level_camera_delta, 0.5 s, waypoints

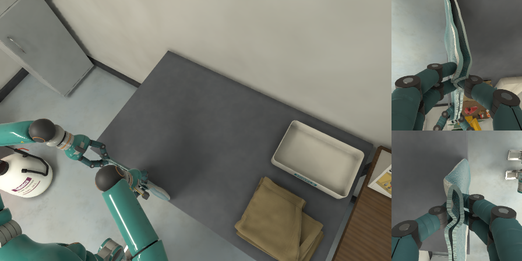R -277 868 167, 8 99 12, -54 14 -83, 0, tips 0 -9 146, 12 4 147, -12 4 147. L -429 860 263, 46 87 -15, 53 -14 84, 0, tips 0 7 146, 12 -7 147, -12 -5 147. Base. Camera 1170, -9 92 39, 99 10 0

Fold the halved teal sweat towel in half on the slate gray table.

R489499483500500500500t500531480i500476487m500474485 L489499482500500500500t500469479i500526485m500525485 B500500500
